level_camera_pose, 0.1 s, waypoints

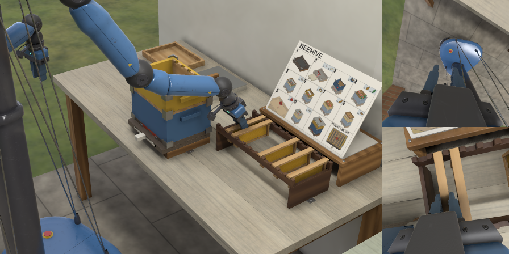R 207 1255 1955, 39 88 26, 56 0 -83, 19. L -590 1143 2128, 0 100 1, 76 1 -65, 32. Base. Camera 1381, 0 54 84, 100 -1 0
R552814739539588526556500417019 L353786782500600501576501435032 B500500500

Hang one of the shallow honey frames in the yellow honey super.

R552807739539588526556500417000 B500499500
